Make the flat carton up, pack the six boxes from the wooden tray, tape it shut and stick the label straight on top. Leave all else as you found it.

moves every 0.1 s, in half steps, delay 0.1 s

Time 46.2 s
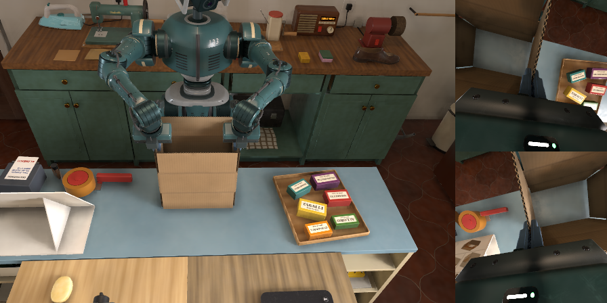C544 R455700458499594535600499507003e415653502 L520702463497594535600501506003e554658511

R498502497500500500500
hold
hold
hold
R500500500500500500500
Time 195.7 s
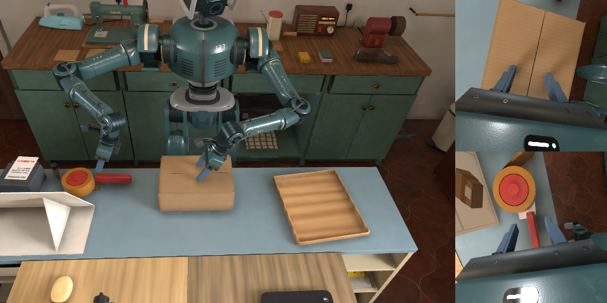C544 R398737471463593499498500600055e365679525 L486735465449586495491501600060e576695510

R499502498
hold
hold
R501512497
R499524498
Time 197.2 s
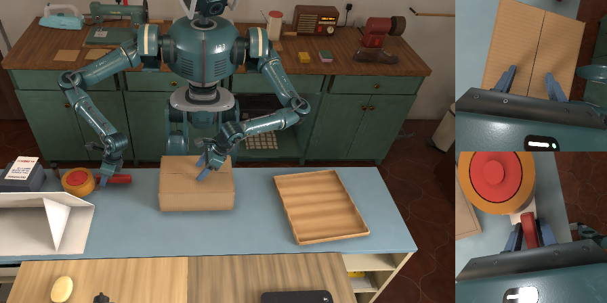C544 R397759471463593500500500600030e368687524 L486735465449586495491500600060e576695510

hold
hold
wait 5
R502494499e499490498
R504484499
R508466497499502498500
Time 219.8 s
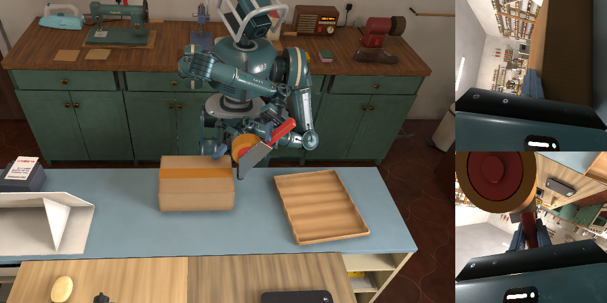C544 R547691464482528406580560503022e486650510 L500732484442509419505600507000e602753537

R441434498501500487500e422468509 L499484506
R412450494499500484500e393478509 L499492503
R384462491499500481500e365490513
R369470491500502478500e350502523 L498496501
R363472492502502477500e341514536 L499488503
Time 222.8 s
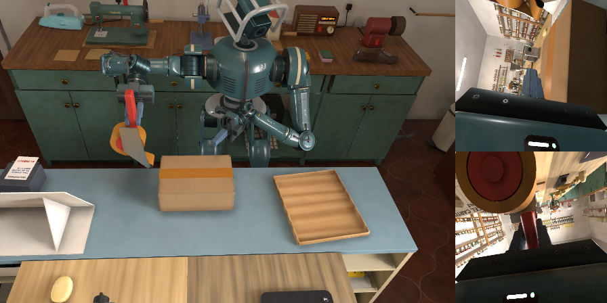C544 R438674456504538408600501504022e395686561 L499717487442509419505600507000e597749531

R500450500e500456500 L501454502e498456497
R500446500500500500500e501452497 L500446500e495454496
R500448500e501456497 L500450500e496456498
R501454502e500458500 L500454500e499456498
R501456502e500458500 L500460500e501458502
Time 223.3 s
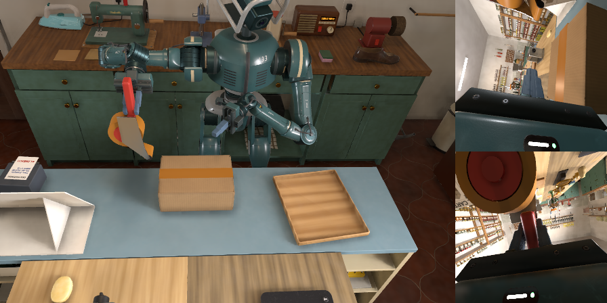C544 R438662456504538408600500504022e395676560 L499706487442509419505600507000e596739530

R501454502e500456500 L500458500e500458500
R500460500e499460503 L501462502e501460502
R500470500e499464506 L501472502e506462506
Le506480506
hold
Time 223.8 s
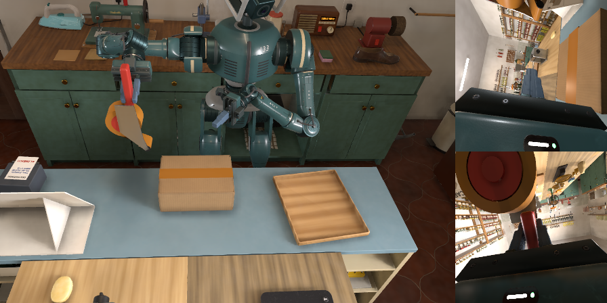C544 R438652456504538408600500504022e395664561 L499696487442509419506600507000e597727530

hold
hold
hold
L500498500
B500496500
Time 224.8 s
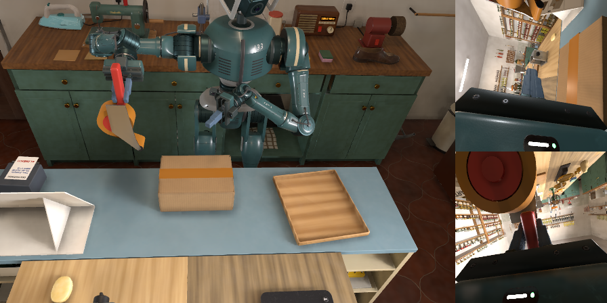C544 R431652455504538408600500504022e389665560 L492696486442509419505600507000e591727529

B502466500
B503464500
B503463501
B503464501
B503466500
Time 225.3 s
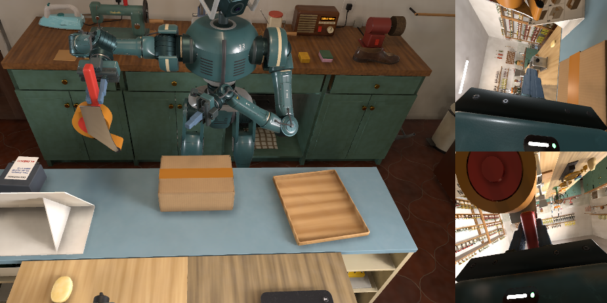C544 R413652452504538408600500504022e371665557 L474696483442509419505600507000e573727527

B502469500
B502472500
B502477501
B502482500
B501488500
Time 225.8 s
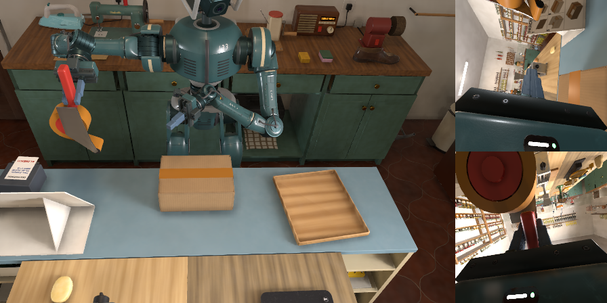C544 R397652450504538408600500505022e354665554 L458696480442509419506600507000e556727524

hold
hold
hold
hold
hold
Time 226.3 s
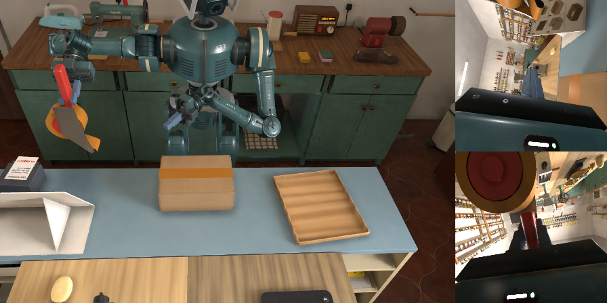C544 R397652450504538408600500504022e353665554 L458696480442509419505600507000e555727524

hold
hold
R502512503506494501500
R504530507512488504500
R506554513522478507500
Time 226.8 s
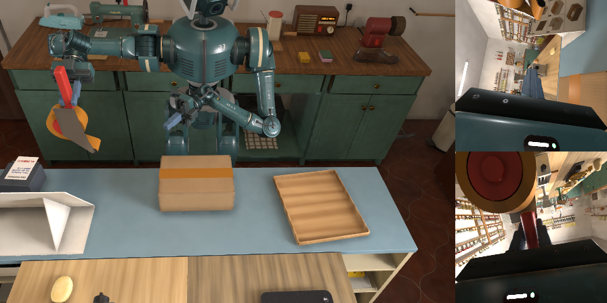C544 R397654450506541409600501507022e353665555 L457696480442509419505600507000e555727524

R509576518530470509500
R510588519535464510500 L506496501
R510592522538462511500 L511492502
R510592522538460513500 L523484502
R508592523535460517500 L535476503
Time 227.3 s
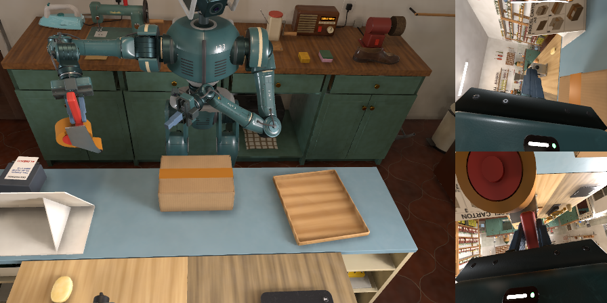C544 R399678455528569433592502540022e352667556 L460694481442509419505600507000e557727524

R507592524534462523500 L543472503e534484494
R507590524533462524500 L545470503e538482492
R504590524532462527500 L547476502503498498500e538480492
R501590523530462528500 L550486500507498493500e536480493
R501588523529462529500 L555506497516496485500e537476490
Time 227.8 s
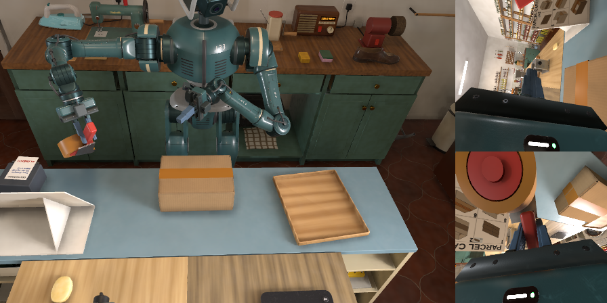C544 R400700461529588463574504567022e354665550 L470688481443511419507599509000e564723523

R501588523525462531500e515486457 L560528493525492476500e536472488
R497586521523462535500e515484454 L565544490532490472500e531468489
R496586522522462536500e518490452 L565550490534488468500e527468487
R494586521520462537500e520496451 L568554491536488467500e523470487
R495584518515464538500e523498448 L568552491537488466500e520472487
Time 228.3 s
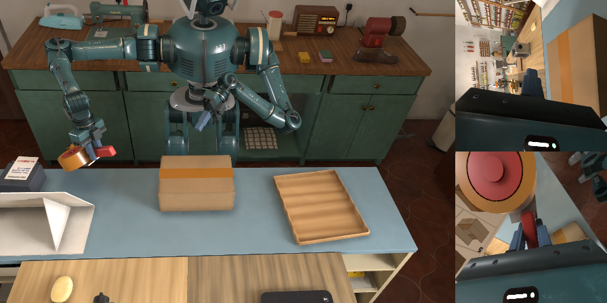C544 R399726467506599492541504591022e358662536 L488699479458547423530588537000e574715520

R495584518512462540500e523500448 L570552494537488466500e517474489
R497582517509462539500e526504449 L570550494537488466500e515476490
R496580515507462539500e530508447 L569550495537490466500e519470490
R493578512505466537500e529520450 L569550495536490467500e527454487
R497568509504472531500e526530459 L569548495534490468500e534442487
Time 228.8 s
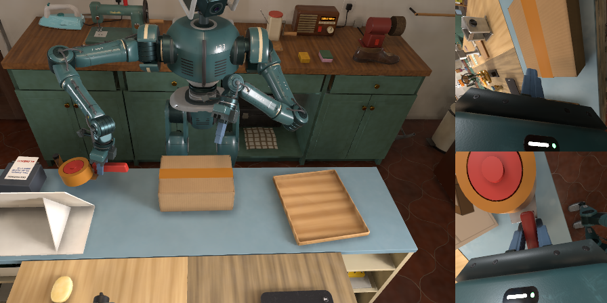C544 R398749470474597497506505600022e365665523 L506713478484579441548558566000e580706517

R497558507503480522500 L565542497532494469535e536438488
R499542503502490513500 L552530499527508475500e536444496
R498530501500498507500 L538518499519522482500e537454505
R500516500 L524508501515536490500e535466513
R498512501498500501528 L516502502511544495500
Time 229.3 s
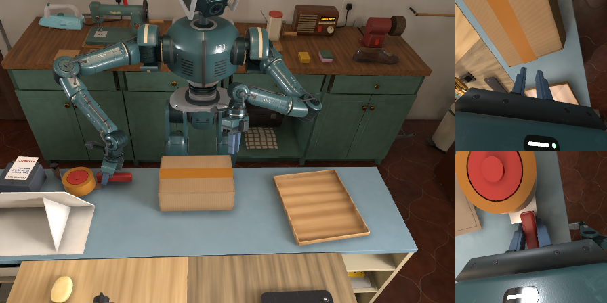C544 R398759471464593496497503600022e369669518 L518720477498591459563533571025e588695517

L511500502509548499500
L511500502509550499500
L511500502509550496500
R501496502 L512500504507550496500
R500484500 L512500504507550496500
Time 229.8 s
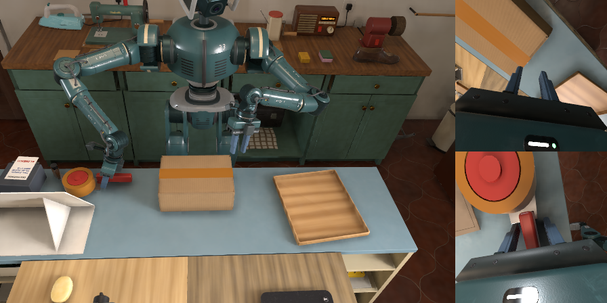C544 R398761471464593495496504600050e369670518 L521720478485594471588526539035e595691522

R500468500 L514500503507548493500
R502448499502502499500 L514498503506548494500
R502436499503506498480 L514498503506550494500
R502440499509518496500 L515498504506550494500
R502458499514532493500 L515500504506550491500
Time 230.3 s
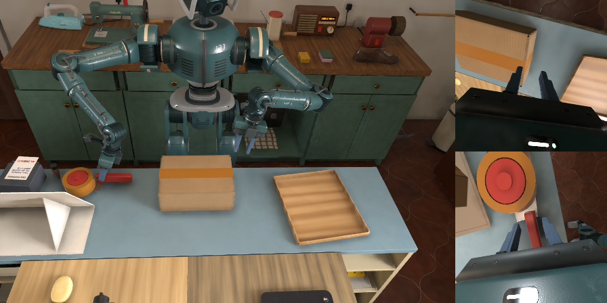C544 R398748471466594500502501600036e367666520 L525720479479597486598520494035e598689524

R502476499521546488500 L516500502503548491500
R503486498526554485500 L516500502503548491500
R505490497529558486500 L518500502502550492500
R507490496528560484500e524502472 L518500502502550492500
R508488494527560482500e519510478 L517498501501548490500
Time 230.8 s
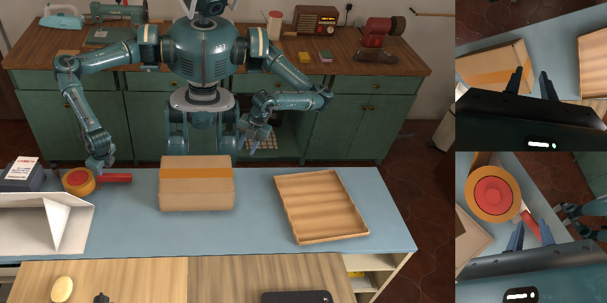C544 R399743471486593534547476585030e372666514 L530720479483598497587514452035e598687523

R509486492523560480500e511516488 L516498502501548490500
R511490491519560475500e506516494 L516498502501550490500
R511490488516560473500 L517500501499550491500
R510488486512558471500 L517498501497548492500
R509486484511558469500 L517500501497548492500e506486501
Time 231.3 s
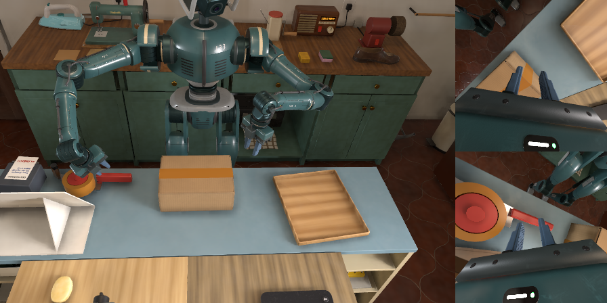C544 R402740468524585546573453549030e374670513 L534719480490599502561508421035e598685522

R509486482511560469500 L518498498497550492500e507472500
R511486481509560470500 L518498498496550491500e507470500
R510486479503560469500 L516498499494548492500
R508484476498560468500 L514498500496544493500
R505484475493560468500 L512498499497534495500
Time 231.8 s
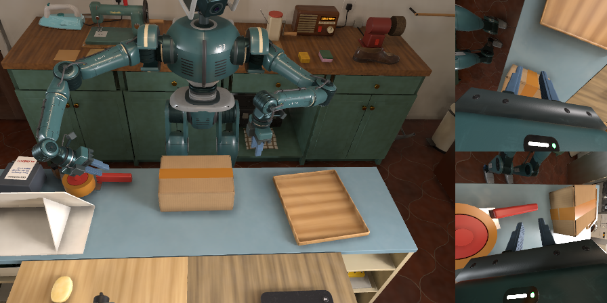C544 R405736462570567523569427501030e366675522 L539719479498600501518501402035e599680522

R504484473490560471500 L509500499498522497500
R503484472489560469500
R501484473487556470500e469520569
R498488479490546478500e476518562 L500500500500500500500
R497490485491534487500e484510544
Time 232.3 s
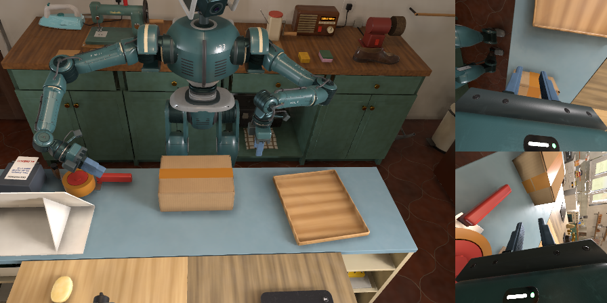C544 R405732456586547477542412479030e358679539 L540719479500600500508500400035e600680523

R500490486492526488500e490504528
R501494487492524488500e492510532
R499494488491524489500e492518532
R498494489490524492500e494524538
R499492488488524493500e495526537
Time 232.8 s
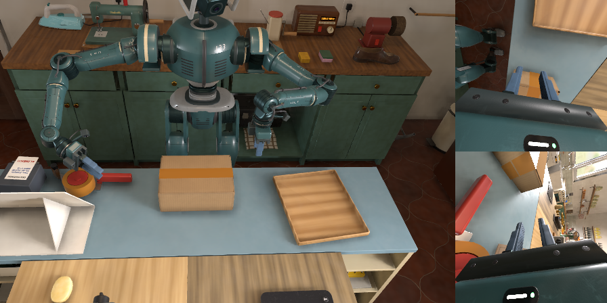C544 R405730452582536455529407478030e355683547 L540719479500600500508500400035e600680523

R499492488488522493500e498526533
R499492488488522493500e499528532
R498492487487524492500e502534532
R496492486486530490500e505542540
R494490484483536489500e511556546
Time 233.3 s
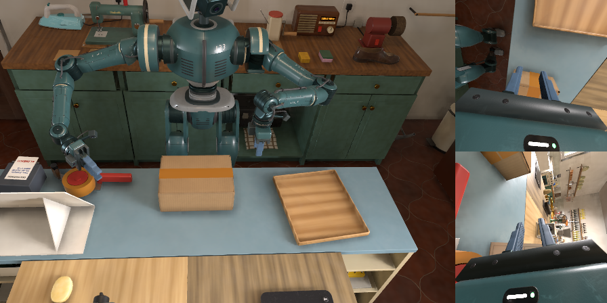C544 R404728449571524434517403483030e355691556 L540719479500600500508500400035e600680523

R493488483481540489500e522574551
R490484481477546487500e541602554
R487484480477548487500e559616550
R487488487481540489500
R492490491486526493500
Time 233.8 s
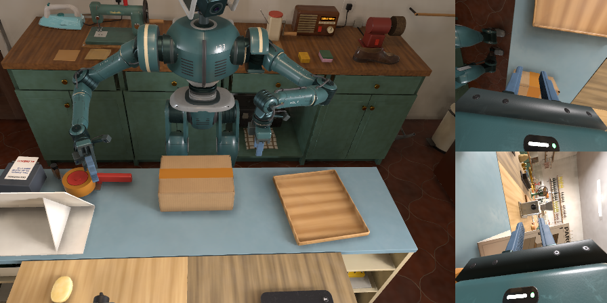C544 R401725445542504409502400497030e366714568 L540719479500600500508500400035e600680523

R497496495493514497500
hold
hold
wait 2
B500500499
B499496494
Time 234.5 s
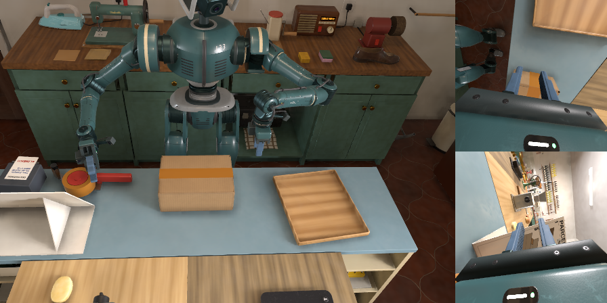C544 R401724444536501407501400500030e369718569 L540719479500600500508500400035e600680523

B498490484
B497482473
B496476463
B494470456
B493467451
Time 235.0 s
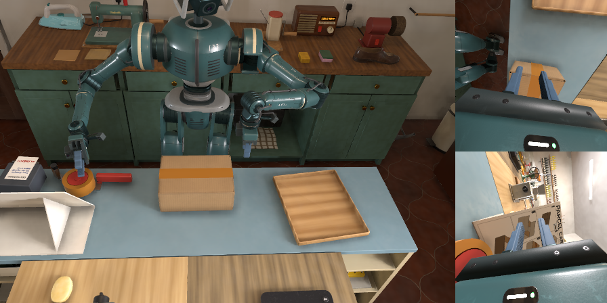C544 R385724451529501404501400499030e361718578 L526719476499600500501500400035e589680515

B493466448
B493466447
B493467449
B494470454
B495475462
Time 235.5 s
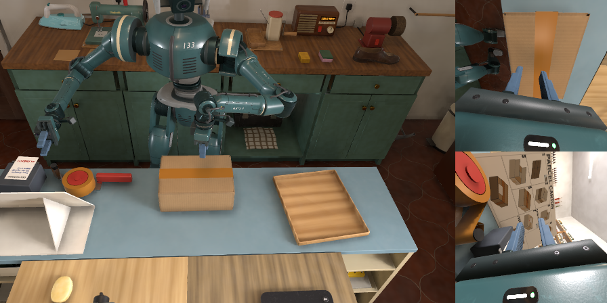C544 R341725478510501400501400499030e342718610 L484719474500600500481500402035e551680499

R502498499 B496481470
B498488480
L503500501500500500500 B499494491
hold
hold
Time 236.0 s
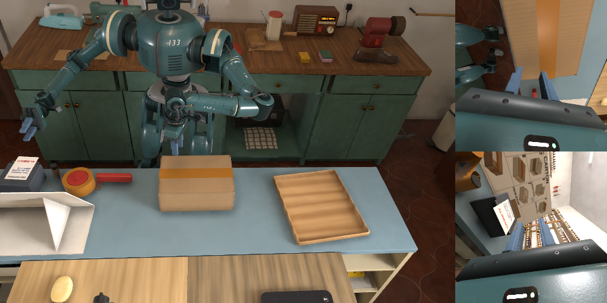C544 R325724491502501400500400499030e338718620 L468719476500600500473500404035e539680495

hold
hold
hold
R500510500
R500522500
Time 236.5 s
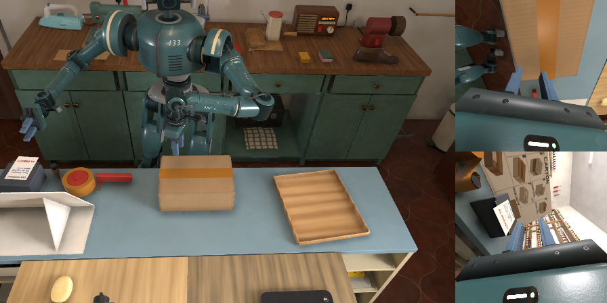C544 R326724491502501400501400499030e338718619 L468719476500600500473500404035e539680496

R498542501e533538492
R498556501e549552487
R497566499
R497564499
R498548501
